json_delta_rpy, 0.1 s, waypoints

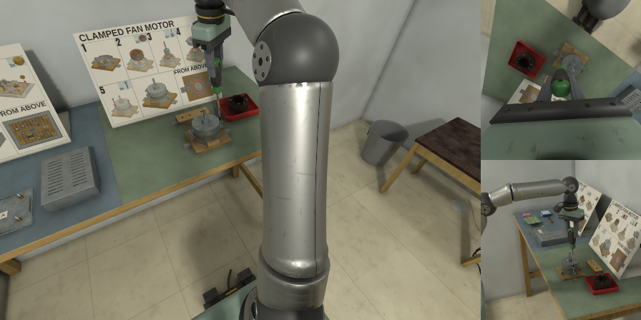R 573 -127 232, 1 0 -100, -59 81 0, 31. Base. Camera 1 112 539, 59 -33 -74, -48 -88 0

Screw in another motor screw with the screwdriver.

{"arm": {"position": {"x": 0.8, "y": -2.7, "z": -4.0}, "rotation": {"roll": 0.2, "pitch": 0.5, "yaw": -53.9}, "grip": 0.21}, "base": {"forward": 0.3, "left": 0.0, "turn_left": 0.0}}
